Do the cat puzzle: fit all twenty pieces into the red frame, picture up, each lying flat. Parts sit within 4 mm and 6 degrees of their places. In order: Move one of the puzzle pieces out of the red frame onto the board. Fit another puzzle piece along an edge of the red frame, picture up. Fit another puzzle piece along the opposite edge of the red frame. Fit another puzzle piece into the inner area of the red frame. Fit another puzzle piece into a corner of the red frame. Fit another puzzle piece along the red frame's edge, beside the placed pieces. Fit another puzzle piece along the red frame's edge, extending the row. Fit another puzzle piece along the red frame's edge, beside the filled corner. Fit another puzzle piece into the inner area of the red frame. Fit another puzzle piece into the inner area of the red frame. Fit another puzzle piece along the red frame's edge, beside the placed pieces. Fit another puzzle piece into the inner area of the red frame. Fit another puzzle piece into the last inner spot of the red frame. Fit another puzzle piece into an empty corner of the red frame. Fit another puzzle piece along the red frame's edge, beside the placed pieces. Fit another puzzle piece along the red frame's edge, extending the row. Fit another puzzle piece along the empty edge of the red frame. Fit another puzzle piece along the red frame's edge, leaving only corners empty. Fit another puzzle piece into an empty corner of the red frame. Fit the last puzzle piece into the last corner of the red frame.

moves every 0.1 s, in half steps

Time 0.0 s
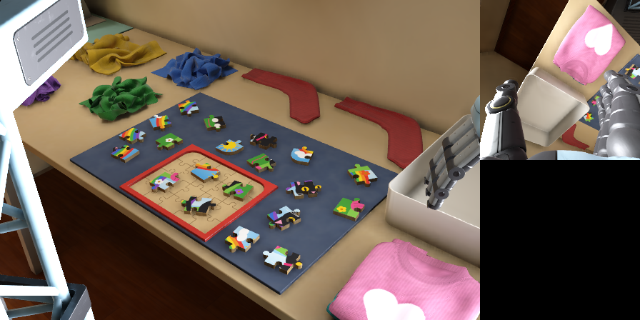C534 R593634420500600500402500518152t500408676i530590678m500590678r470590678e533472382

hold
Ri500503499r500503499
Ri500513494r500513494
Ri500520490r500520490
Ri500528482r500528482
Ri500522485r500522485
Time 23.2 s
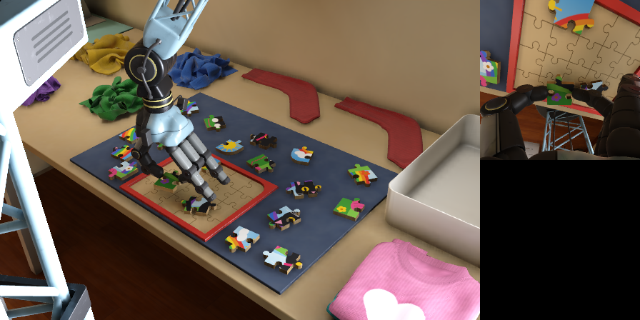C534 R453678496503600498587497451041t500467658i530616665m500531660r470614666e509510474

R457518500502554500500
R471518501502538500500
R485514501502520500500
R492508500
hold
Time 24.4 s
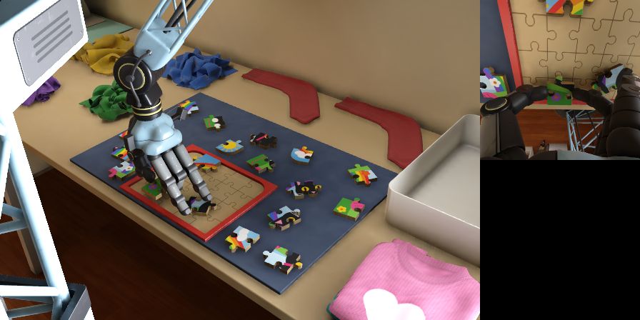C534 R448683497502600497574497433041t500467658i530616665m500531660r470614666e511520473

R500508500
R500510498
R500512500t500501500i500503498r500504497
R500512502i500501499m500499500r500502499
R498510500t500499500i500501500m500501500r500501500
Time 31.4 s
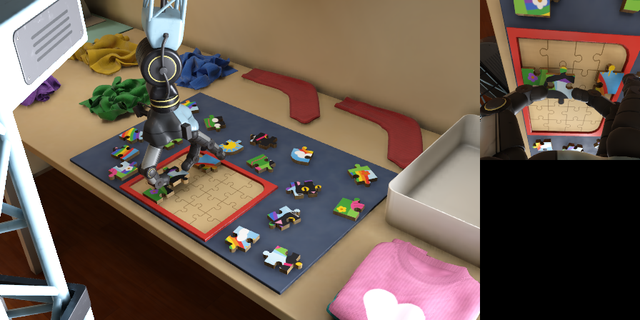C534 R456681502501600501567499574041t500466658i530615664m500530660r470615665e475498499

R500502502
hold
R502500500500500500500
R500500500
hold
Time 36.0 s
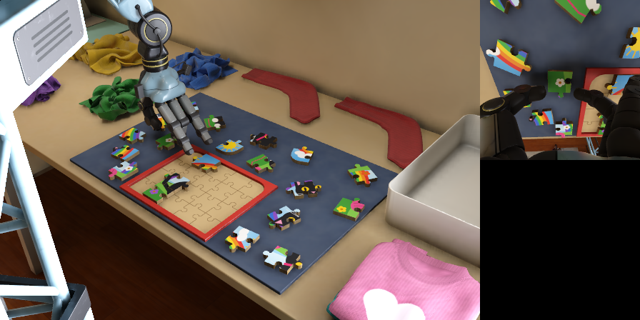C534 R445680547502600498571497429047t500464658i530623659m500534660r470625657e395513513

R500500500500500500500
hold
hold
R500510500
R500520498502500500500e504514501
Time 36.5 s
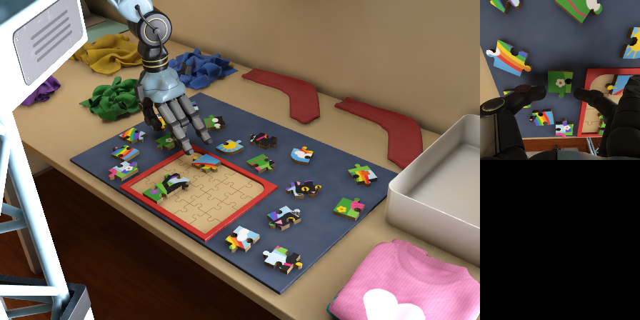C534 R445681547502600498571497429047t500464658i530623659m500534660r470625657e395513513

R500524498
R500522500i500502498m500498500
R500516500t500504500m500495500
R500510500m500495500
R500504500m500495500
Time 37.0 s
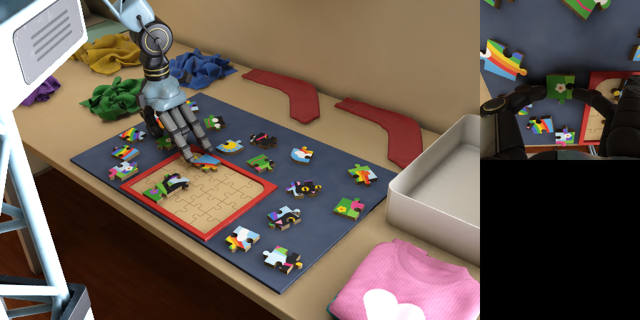C534 R445686547502600499571498429041t500466658i530622660m500530660r470625657e396517514

Rt500504500m500496500
Rt500502499i500502498m500497499r500499501
Ri500500499r500495504
Ri500499501r500494505
R500496498r500494505
R500488498i500501499r500495504
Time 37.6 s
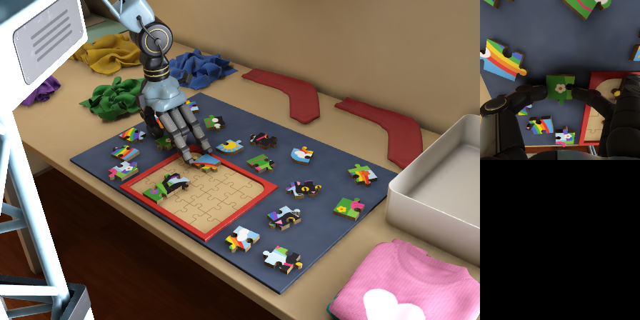C534 R445686547502600499571498429040t500467658i530619662m500530661r470619661e396517514

R499474496500496500500
R498466489500488500500
R495466476500474500500i500498501r500498501
R493474459498460500500i500497502
R492482449498448500500i500496503e557440502
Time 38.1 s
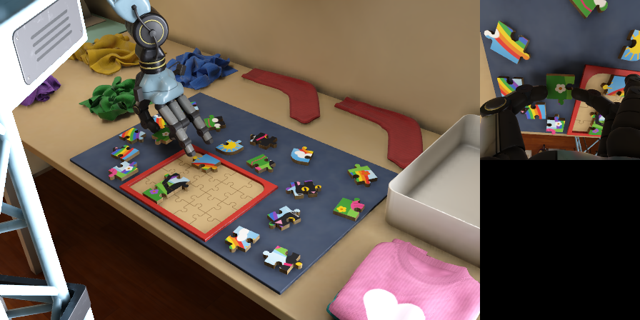C534 R445679542502600499582498443040t500467658i530618663m500530661r470615664e398507513

R489490442498440500500
R491494442500440502500
R491498442500442502500
R490500446498446501500
R492500447498448501500
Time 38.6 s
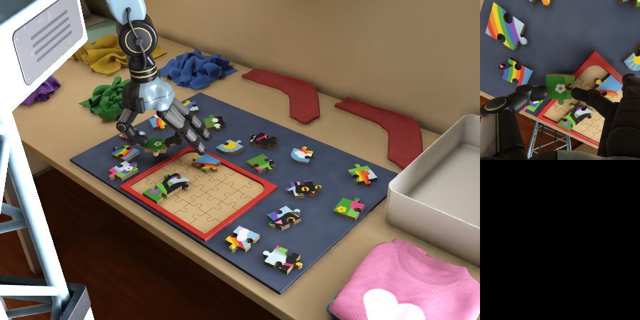C534 R442677527503600500600497491040t500467658i530615665m500530661r470615664e423495513

R491500444498446501500
R491500442500442502500
R490502440500438502500
R489506436500434502500
R486512433500430502500
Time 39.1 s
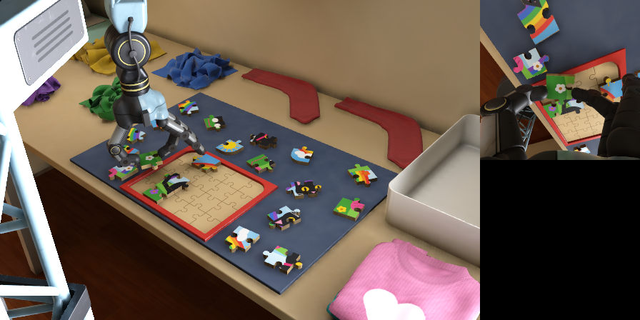C534 R440678512502600501589498545040t500467658i530615665m500530661r470615664e450493508

R488516439500438502500
R492518455500454500500
R494516474500474500500
R497510487500490500500
hold
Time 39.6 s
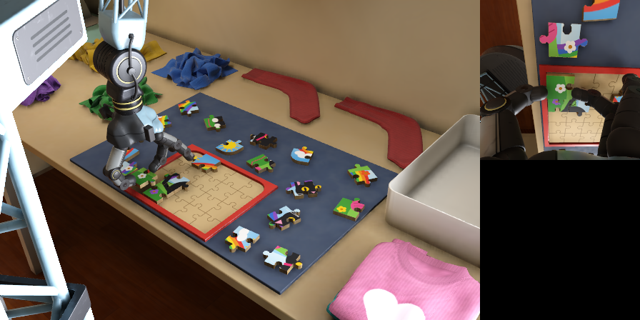C534 R437681503502600502568498573040t500467658i530615665m500530661r470615664e457498507

R502500499500500500500
hold
hold
hold
R500504498500498500500
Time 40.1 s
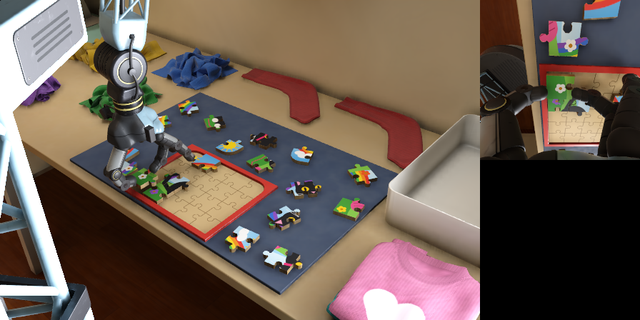C534 R438682502502600502568498574040t500467658i530615665m500530661r470615664e457498507

R500508498
R502508499
R502508499
R500510498
R498512500t500501500m500498499
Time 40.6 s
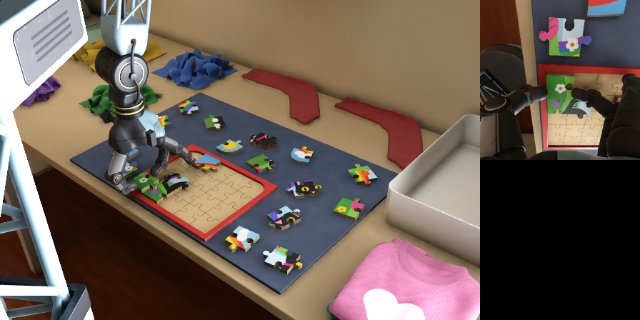C534 R438684502502600502567498574040t500467658i530615665m500530661r470615664e457501507

R500512502500498500500m500499500
R500510500t500499500m500501500
R500506500
Rt500498500m500502500
Rt500497500i500504497m500504500r500504497
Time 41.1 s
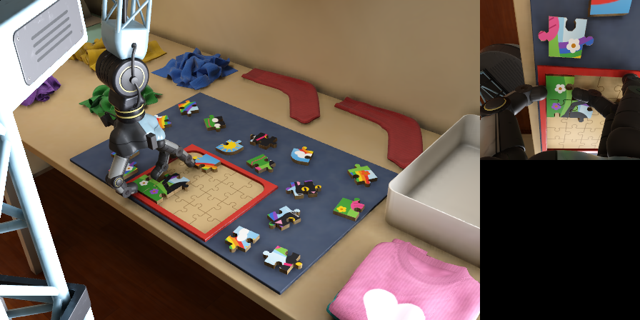C534 R438686502502600502566498575043t500466658i530615665m500532661r470615664e457503508

Ri500506495r500507495
Ri500507494m500502499r500508494
Ri500506495
Rr500503497
R500494500r500502498
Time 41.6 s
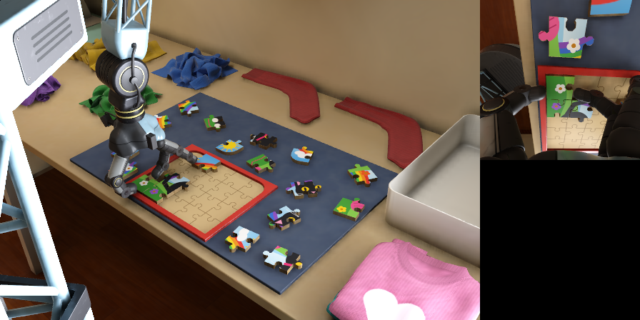C534 R438686502502600502566498575047t500464658i530624658m500534660r470623658e457503508

R502486500i500501499
R503474505500502500500
R507468512500504500500
R517470531500508500500
R527476548498512500500
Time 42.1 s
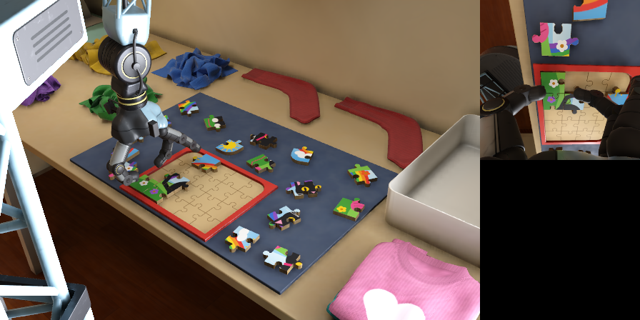C534 R440679506502600502569498572047t500463658i530624657m500534660r470624657e456496507

R540482572500518500500
R550488590500524500500
R560494601500528500500
R560498607500528500500
R562500610500528498500
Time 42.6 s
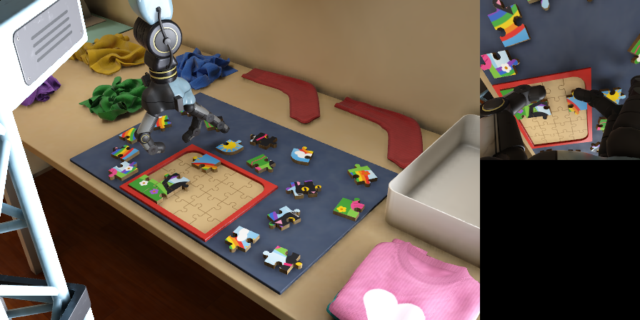C534 R454677531501600501584499554047t500463658i530624657m500534660r470624657e441494511

R564498610500528498500
R562498610502528499500
R562500608502528499500
R558506599500526498500
R551510587500522498500
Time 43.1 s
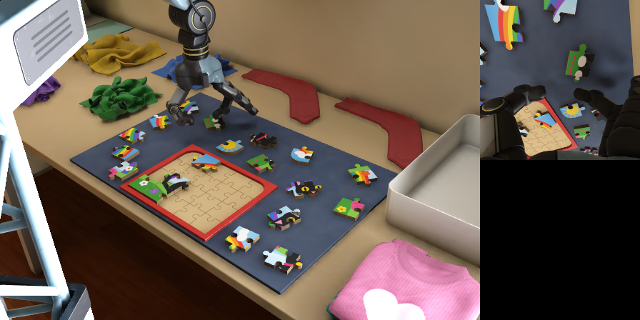C534 R470678558502600499595499532047t500463658i530624657m500534660r470624657e426508515

R539514567502518499500
R528514546502512499500
R515512522502506499500
R506506510
hold
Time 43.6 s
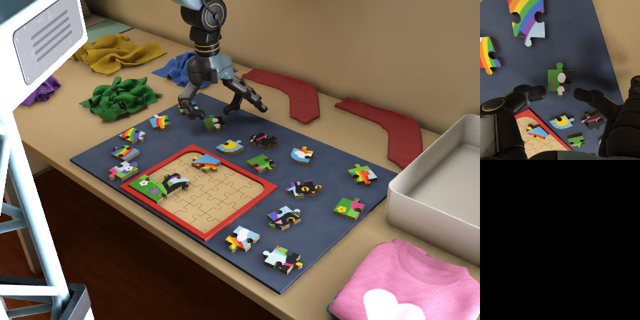C534 R475680567502600500597498525047t500463658i530624657m500534660r470624657e426519515

hold
hold
hold
R500510500
R502520500
R502526500
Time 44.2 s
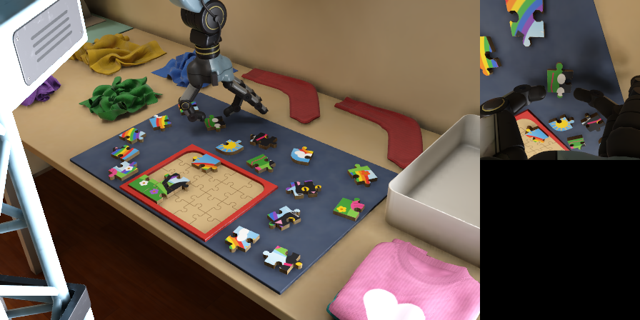C534 R475682567502600500597498525047t500463658i530624657m500534660r470624657e427521515

R501522502t500501500m500498500
R500518500t500504500m500495500
R500510500
R500504500m500495500
R500500500t500504499m500496500
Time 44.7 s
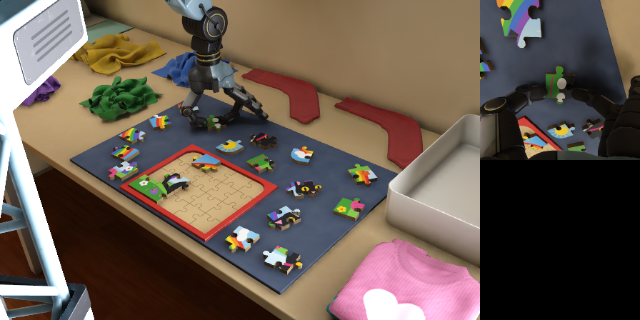C534 R475686567502600500597498525040t500466658i530624657m500530660r470624657e428524515

Rt500502499i500499501m500498499r500500501
Rt500503499i500495504m500497499r500496504
Ri500493506r500494505
R500494500i500493506r500493506
R500486500i500494505r500495504
